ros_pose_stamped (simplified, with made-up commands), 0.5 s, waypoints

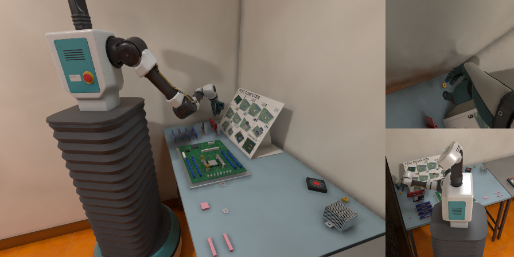R 501 -501 77, 3 -1 -100, 88 -47 3, 24, tips 15 27 125, 24 66 125, 6 66 126, -10 41 66, -21 39 59. Base. Camera -730 -557 510, 90 17 -41, 16 -98 -6
pose: {position: {x: 0.5013, y: -0.5013, z: 0.0771}, orientation: {x: 0.856, y: 0.517, z: 0.010, w: 0.012}}
gripper: {position: 0.0238}
thumb: {thumb_x: 0.0147, thumb_y: 0.0273, thumb_z: 0.1247}
index: {index_x: 0.0238, index_y: 0.0658, index_z: 0.1250}
middle: {middle_x: 0.0063, middle_y: 0.0665, middle_z: 0.1257}
ring: {ring_x: -0.0099, ring_y: 0.0406, ring_z: 0.0656}
little: {little_x: -0.0209, little_y: 0.0393, little_z: 0.0593}
base: {forward: 0.0000, left: 0.0000, turn_left: 0.000}

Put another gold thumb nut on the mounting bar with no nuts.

pose: {position: {x: 0.5178, y: -0.5278, z: 0.0480}, orientation: {x: 0.848, y: 0.530, z: 0.008, w: 0.014}}
gripper: {position: 0.0236}
thumb: {thumb_x: 0.0148, thumb_y: 0.0273, thumb_z: 0.1247}
index: {index_x: 0.0239, index_y: 0.0660, index_z: 0.1251}
middle: {middle_x: 0.0062, middle_y: 0.0664, middle_z: 0.1257}
ring: {ring_x: -0.0099, ring_y: 0.0406, ring_z: 0.0658}
little: {little_x: -0.0213, little_y: 0.0393, little_z: 0.0586}
